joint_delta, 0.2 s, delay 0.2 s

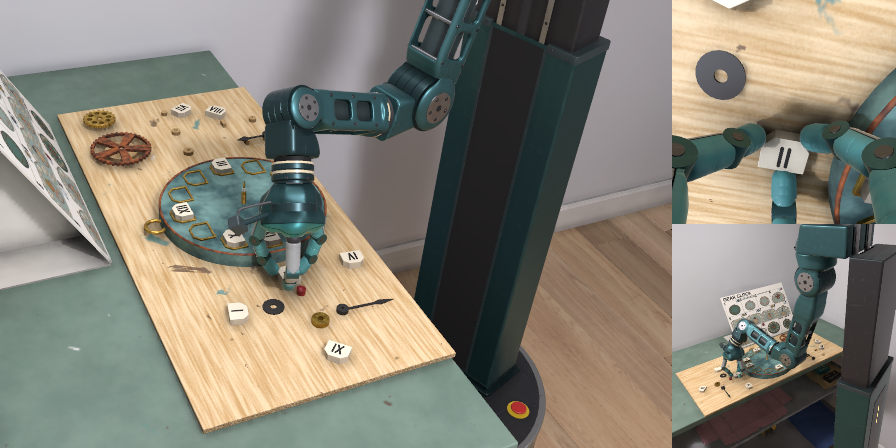R joints 5 11 98 33 -85 127, 482 24 26, 0 1 -100, -61 -79 0, 30, tips 0 -24 152, 19 11 153, -21 12 153. Torso joints 699. Base. Camera 1219 749 889, -61 -53 -60, -70 71 9

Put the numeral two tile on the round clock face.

R500503517499483511482t500505497i493496496m507496496 B500500500
